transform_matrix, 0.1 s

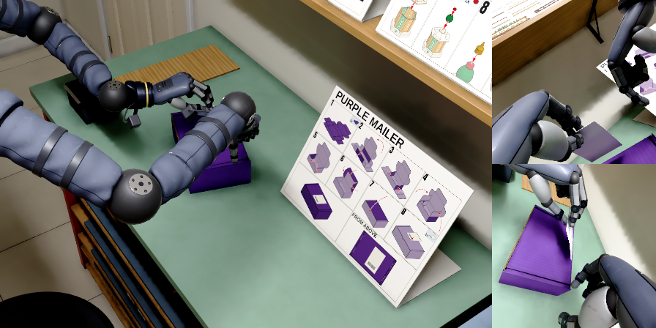R 596 -175 159, 0 0 -100, 49 87 0, 25, tips 15 19 124, 15 74 126, 6 44 74, -10 40 66, -22 39 60. L 590 -28 185, 71 -15 -69, -68 15 -72, 0, tips 15 -41 124, 23 -52 125, 6 -52 125, -10 -43 56, -22 -42 51. Base. Camera 96 -1261 1182, 33 67 -67, 90 -44 -1
right matrix: -0.870 0.493 -0.002 0.596 0.493 0.870 -0.001 -0.175 0.001 -0.002 -1.000 0.159; gripper: 0.025; thumb: 0.015 0.019 0.124; index: 0.015 0.074 0.126; middle: 0.006 0.044 0.074; ring: -0.010 0.040 0.066; little: -0.022 0.039 0.060
left matrix: -0.210 -0.677 0.706 0.590 -0.978 0.148 -0.149 -0.028 -0.003 -0.721 -0.693 0.185; gripper: 0.000; thumb: 0.015 -0.041 0.124; index: 0.023 -0.052 0.125; middle: 0.006 -0.052 0.125; ring: -0.010 -0.043 0.056; little: -0.022 -0.042 0.051
base: 0.000 0.000 0.000

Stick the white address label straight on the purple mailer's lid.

right matrix: -0.870 0.493 -0.001 0.596 0.493 0.870 -0.002 -0.175 0.000 -0.002 -1.000 0.160; thumb: 0.015 0.020 0.124; little: -0.021 0.039 0.060
left matrix: -0.209 -0.642 0.738 0.586 -0.978 0.137 -0.158 -0.027 0.000 -0.754 -0.657 0.169; thumb: 0.014 -0.049 0.121; index: 0.022 -0.048 0.123; middle: 0.006 -0.047 0.122; little: -0.021 -0.041 0.052
